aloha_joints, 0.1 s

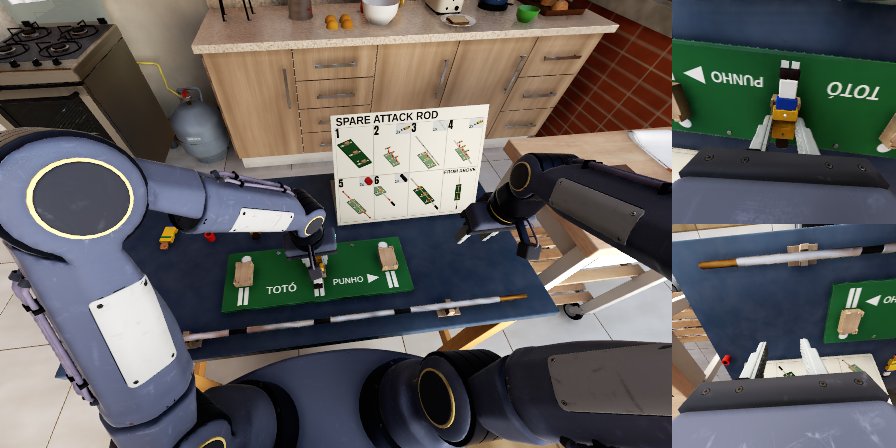R joints 1 -7 -16 119 -22 52 -8, 343 -351 141, 20 0 -98, 0 100 0, 46. L joints -35 36 -1 113 -27 38 55, 385 -4 36, 11 -7 -99, 0 100 -7, 31. Torso joints 464. Base. Camera 45 -11 637, 59 -8 -80, -13 -99 0
[-0.609, 0.632, -0.017, 1.964, -0.469, 0.664, 0.967, 0.29, 0.013, -0.123, -0.284, 2.077, -0.382, 0.908, -0.143, 0.42, 0.464, 0.000, 0.000, 0.000]

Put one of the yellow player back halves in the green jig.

[-0.684, 0.652, -0.067, 1.968, -0.522, 0.665, 1.044, 0.00, 0.013, -0.122, -0.284, 2.077, -0.382, 0.908, -0.143, 0.42, 0.464, 0.000, 0.000, 0.000]
